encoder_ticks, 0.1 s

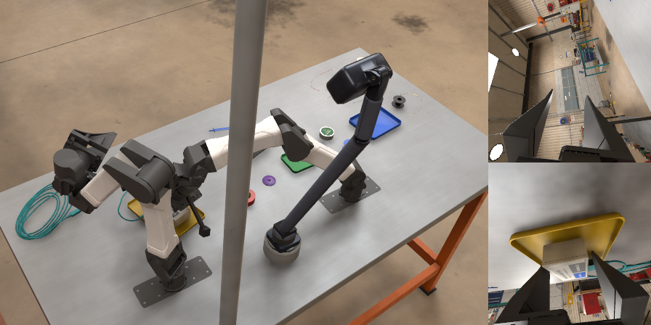R joints 75 50 55 56 117 56, 239 199 28, 51 15 -85, -26 97 2, 75. L joints -30 4 141 -66 15 74, 412 299 203, 70 -71 5, 35 28 -90, 57. Camera -646 619 1227, 57 -41 -71, -54 -84 6
2903,2623,2673,2688,3380,2685,75,1710,2095,3655,1294,2218,2893,57

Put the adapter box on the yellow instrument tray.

2903,2622,2661,2712,3380,2685,75,1710,2095,3655,1293,2218,2893,57
